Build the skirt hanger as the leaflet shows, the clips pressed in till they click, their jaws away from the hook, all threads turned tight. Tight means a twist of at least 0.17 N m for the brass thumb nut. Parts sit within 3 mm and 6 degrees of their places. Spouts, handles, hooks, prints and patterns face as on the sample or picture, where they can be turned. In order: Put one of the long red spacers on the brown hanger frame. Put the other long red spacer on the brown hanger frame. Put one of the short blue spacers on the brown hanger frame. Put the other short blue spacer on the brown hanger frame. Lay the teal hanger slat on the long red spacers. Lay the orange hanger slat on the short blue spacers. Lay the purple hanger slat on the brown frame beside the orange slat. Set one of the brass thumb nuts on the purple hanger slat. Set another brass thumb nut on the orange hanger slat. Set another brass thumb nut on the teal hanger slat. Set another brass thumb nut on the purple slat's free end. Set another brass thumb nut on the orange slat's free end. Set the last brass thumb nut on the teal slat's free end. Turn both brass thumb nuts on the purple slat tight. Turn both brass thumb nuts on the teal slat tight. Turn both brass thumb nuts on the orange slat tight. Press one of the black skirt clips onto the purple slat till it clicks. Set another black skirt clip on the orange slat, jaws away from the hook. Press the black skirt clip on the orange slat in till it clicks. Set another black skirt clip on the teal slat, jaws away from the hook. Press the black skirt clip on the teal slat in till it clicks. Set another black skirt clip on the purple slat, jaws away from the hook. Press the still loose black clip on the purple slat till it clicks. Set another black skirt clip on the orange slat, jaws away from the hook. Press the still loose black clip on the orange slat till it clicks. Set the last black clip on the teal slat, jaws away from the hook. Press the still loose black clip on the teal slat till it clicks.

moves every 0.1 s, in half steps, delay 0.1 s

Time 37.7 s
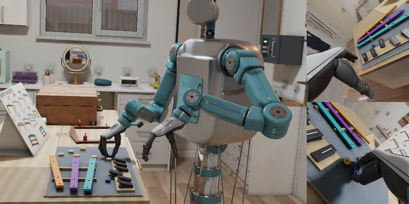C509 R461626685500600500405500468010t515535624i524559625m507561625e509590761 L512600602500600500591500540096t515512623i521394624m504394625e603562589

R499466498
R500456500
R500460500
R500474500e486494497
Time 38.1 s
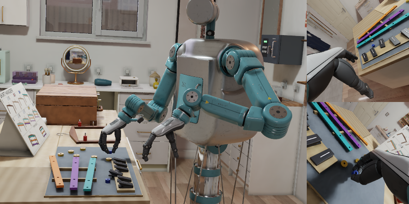C509 R461621685500600500405500468010t515535624i523559625m507561625e508590760 L512600602500600500591500540096t515512623i521394624m504394625e603562589

R500486500
R500496500
hold
hold
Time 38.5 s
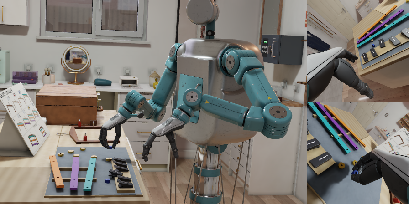C509 R461616685500600500405500468010t515535624i523559625m507561625e506589760 L512600602500600500591500540096t515512623i521394624m504394625e603562589

hold
R500490500
R500480500
R498464507
R496454517
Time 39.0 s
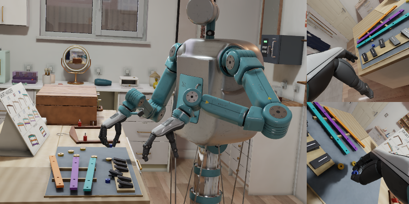C509 R461613685500600500405500468010t515535624i523559625m507561625e506589759 L512600602500600500591500540096t515512623i521394624m504394625e603562589

R490460536500504500500
R486474554502508499500
R480488578502512499500
R475496597500514500500
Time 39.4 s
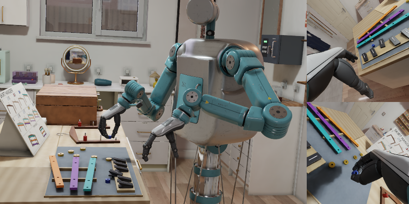C509 R459606693500600500404500471010t515535624i523559625m507561625e504588762 L512600602500600500591500540096t515512623i521394624m504394625e603562589

R472500609500514500500
R473500610500514500500t501508497m499496498e512482589
R471500611500516500500t501509497m499495498e514476589
R471500611500516500500t501508498
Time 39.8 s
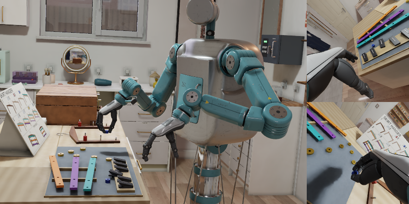C509 R453606716500600500402500481010t515535624i523559625m506561625e507586779 L512600602500600500591500540096t515512623i521394624m504394625e603562589

R471500611502516499500t501509498
R471500611502516499500t501510497i499496499
R471502611500516500500
R471502611500516500500
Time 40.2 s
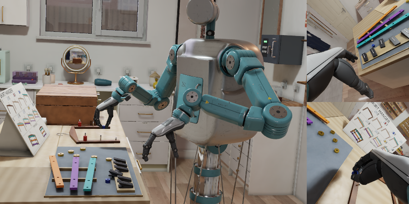C509 R448606736500600500400500491010t515535624i523559625m506561625e511580796 L512600602500600500591500540096t515512623i521394624m504394625e603562589

R471500611502514499500i500495499m500495498
R473500610503514501500
R473500610501516502500
R471500611500516500500
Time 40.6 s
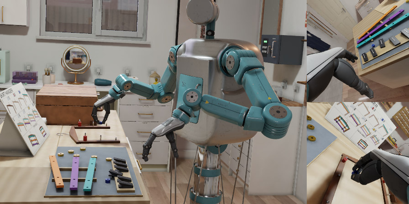C509 R442606759500600500400500502009t516535624i524559625m506561625e518573808 L512600602500600500591500540096t515512623i521394624m504394625e603562589

R471500611500516500500
R471500611502516499500
R472500609502516499500e513476523
R471500609501516502500e507476519
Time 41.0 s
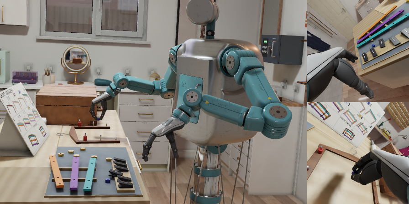C509 R435606785501600500401501515009t515535624i524559625m506561625e523567815 L512600602500600500591500540096t515512623i521394624m504394625e603562589

R471500611501516502500
R471502611502516499500
R473500610502514499500
R472498607501514502500
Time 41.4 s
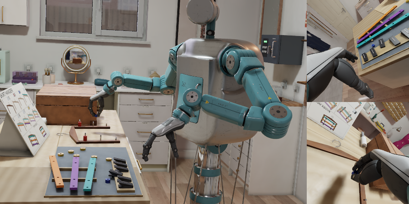C509 R430606806501600500403501525009t515535624i524559625m506561625e524563818 L512600602500600500591500540096t515512623i521394624m504394625e603562589

R476500596501514502500
R479504581503512501500
R485514557502508499500
R491526538502506499500
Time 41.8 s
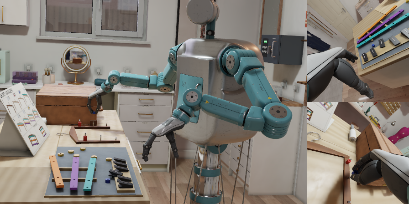C509 R424606827500600500406500534009t515535624i524559625m506561625e520560819 L512600602500600500591500540096t515512623i521394624m504394625e603562589

R496528517
R498524505
R500514500
Rt501509498i498495498
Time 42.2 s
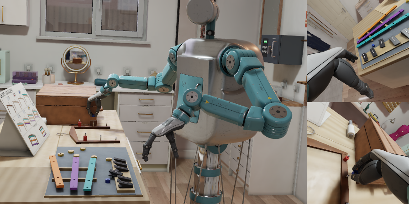C509 R423611831501600500407500536009t516535624i524559625m506561625e518560819 L512600602500600500591500540096t515512623i521394624m504394625e603562589

hold
hold
R499506498499500503500
R501512497t501506498i500497499m500496499
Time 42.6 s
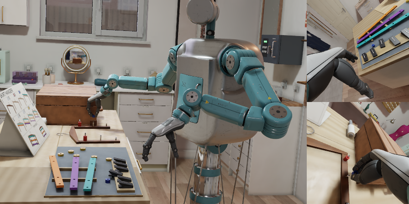C509 R423612831500600500407500536010t515535625i523559625m506561625e518561818 L512600602500600500591500540096t515512623i521394624m504394625e603562589

R501520497498500505500
R500524496498500505500
R500520496t500507498m500497498
R499514498499500503500
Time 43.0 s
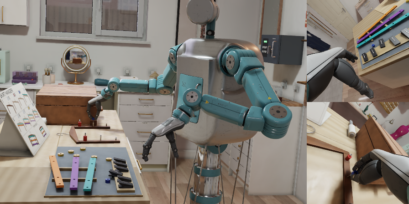C509 R423616830497600499407498536010t516534625i524559625m506560625e520563817 L512600602500600500591500540096t515512623i521394624m504394625e603562589

R500512500
R500510500
R500508500
R500506500
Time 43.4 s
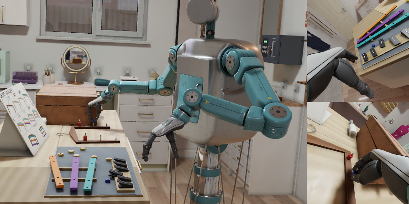C509 R423618830496600498407497536010t515534625i524559625m506561625e520564816 L512600602500600500591500540096t515512623i521394624m504394625e603562589

R500504500
hold
hold
hold
R500506500
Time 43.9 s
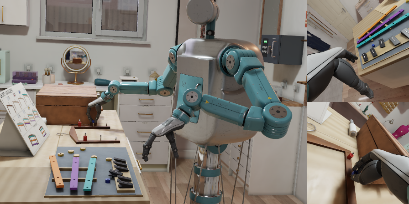C509 R423619830496600498407497536010t515534624i524559625m506561625e520565816 L512600602500600500591500540096t515512623i521394624m504394625e603562589

R500512500
R500520500
R500524500
R500522500
